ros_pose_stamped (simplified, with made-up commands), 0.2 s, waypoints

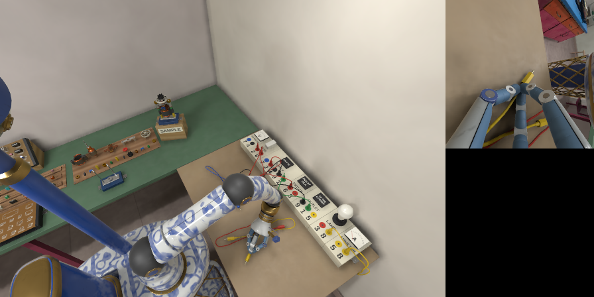R 391 -61 16, -66 -35 -66, -70 61 37, 0, tips 0 -7 146, 7 4 149, -7 7 148. Base. Camera 233 -305 1052, 24 60 -76, 88 -47 -10
pose: {position: {x: 0.3911, y: -0.0614, z: 0.0157}, orientation: {x: 0.444, y: -0.797, z: -0.006, w: 0.411}}
gripper: {position: 0.0005}
thumb: {thumb_x: 0.0000, thumb_y: -0.0072, thumb_z: 0.1463}
index: {index_x: 0.0065, index_y: 0.0039, index_z: 0.1486}
middle: {middle_x: -0.0073, middle_y: 0.0067, middle_z: 0.1480}
base: {forward: 0.0000, left: 0.0000, turn_left: 0.000}

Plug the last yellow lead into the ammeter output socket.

pose: {position: {x: 0.3893, y: -0.0623, z: 0.0214}, orientation: {x: 0.444, y: -0.797, z: -0.008, w: 0.410}}
gripper: {position: 0.0000}
thumb: {thumb_x: 0.0000, thumb_y: 0.0008, thumb_z: 0.1433}
index: {index_x: -0.0035, index_y: -0.0021, index_z: 0.1416}
middle: {middle_x: 0.0037, middle_y: -0.0023, middle_z: 0.1420}
base: {forward: 0.0000, left: 0.0001, turn_left: 0.000}
